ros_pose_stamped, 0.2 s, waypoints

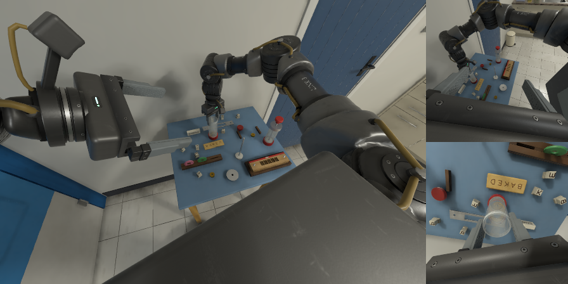R 601 -298 133, 0 0 -100, -22 98 0, 48. L 324 -58 498, 15 -85 -50, -97 -2 -25, 110. Camera 113 -35 678, 53 -29 -80, -47 -88 0
right_pose: {position: {x: 0.6009, y: -0.2982, z: 0.1326}, orientation: {x: 0.112, y: -0.994, z: 0.002, w: 0.000}}
right_gripper: {position: 0.0485}
left_pose: {position: {x: 0.3236, y: -0.0577, z: 0.4983}, orientation: {x: 0.574, y: -0.647, z: 0.427, w: 0.263}}
left_gripper: {position: 0.1100}

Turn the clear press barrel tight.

right_pose: {position: {x: 0.6010, y: -0.2982, z: 0.1274}, orientation: {x: -0.136, y: -0.991, z: 0.002, w: 0.001}}
right_gripper: {position: 0.0425}
left_pose: {position: {x: 0.3257, y: -0.0583, z: 0.4980}, orientation: {x: 0.575, y: -0.647, z: 0.427, w: 0.264}}
